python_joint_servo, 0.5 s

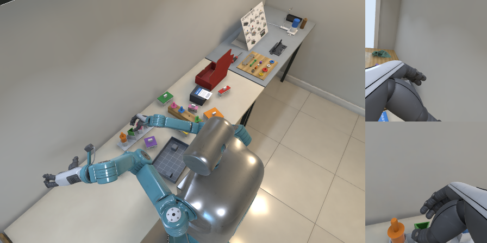R joints 46 16 -40 91 9 -68 89, 633 -88 175, 37 52 -77, 84 -55 3, 32, tips 15 23 125, 22 70 125, 4 71 125. L joints 85 -22 30 124 -55 -103 28, 478 379 544, 84 -14 -53, -17 -99 0, 96, tips 15 12 123, 21 -106 124, 4 -106 125. Torso joints 383. Base. Camera -112 453 1381, 35 -50 -79, -79 -61 3
right.servo_j([0.802, 0.287, -0.703, 1.580, 0.159, -1.186, 1.547])
right.gripper.move(0.032)
right.move_thumb(0.015, 0.023, 0.125)
right.move_index(0.022, 0.070, 0.125)
right.move_middle(0.004, 0.071, 0.125)
left.servo_j([1.481, -0.383, 0.525, 2.172, -0.961, -1.802, 0.497])
left.gripper.move(0.096)
left.move_thumb(0.015, 0.012, 0.123)
left.move_index(0.021, -0.106, 0.124)
left.move_middle(0.004, -0.106, 0.125)
torso.move(0.383)
base.move(0.000, 0.000, 0.000)

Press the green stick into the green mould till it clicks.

right.servo_j([0.568, 0.605, -0.556, 1.996, 0.250, -1.291, 1.609])
right.move_thumb(0.015, 0.024, 0.125)
left.servo_j([1.479, -0.383, 0.525, 2.174, -0.961, -1.801, 0.497])
